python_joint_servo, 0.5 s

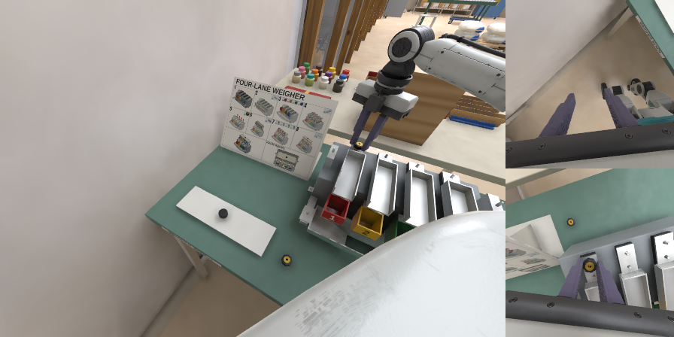R joints 75 83 -67 89 88 -97 87, 404 -537 987, 0 0 -100, -99 -14 0, 28. L joints 127 78 -102 125 111 -106 50, 320 335 1091, 0 0 -100, 1 -100 0, 61. Torso joints 390. Base. Head -27 46. Camera 141 -36 1360, 61 -32 -72, -46 -89 0
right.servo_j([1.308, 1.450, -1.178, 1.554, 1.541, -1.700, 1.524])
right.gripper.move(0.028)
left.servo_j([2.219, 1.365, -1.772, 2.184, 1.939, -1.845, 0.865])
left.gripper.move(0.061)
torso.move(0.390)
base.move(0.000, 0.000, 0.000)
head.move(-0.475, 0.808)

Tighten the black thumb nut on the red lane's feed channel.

right.servo_j([1.266, 1.451, -1.134, 1.560, 1.534, -1.700, 2.569])
right.gripper.move(0.023)
